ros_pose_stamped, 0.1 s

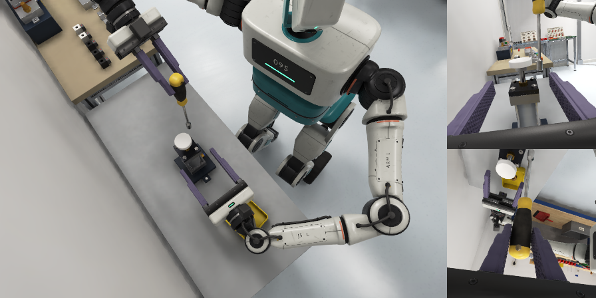R 392 -132 357, 9 77 -63, -99 5 -9, 33. L 476 -21 174, -21 -98 0, -98 21 1, 90. Base. Camera 592 265 961, -23 -31 -92, -66 75 -9
right_pose: {position: {x: 0.3922, y: -0.1318, z: 0.3569}, orientation: {x: -0.636, y: 0.640, z: 0.267, w: 0.338}}
right_gripper: {position: 0.0327}
left_pose: {position: {x: 0.4758, y: -0.0207, z: 0.1737}, orientation: {x: 0.447, y: -0.547, z: 0.443, w: 0.552}}
left_gripper: {position: 0.0899}
base: {forward: 0.0000, left: 0.0000, turn_left: 0.000}

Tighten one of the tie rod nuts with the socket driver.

right_pose: {position: {x: 0.3933, y: -0.1302, z: 0.3561}, orientation: {x: -0.638, y: 0.638, z: 0.263, w: 0.341}}
right_gripper: {position: 0.0002}
left_pose: {position: {x: 0.4755, y: -0.0207, z: 0.1738}, orientation: {x: 0.446, y: -0.547, z: 0.443, w: 0.552}}
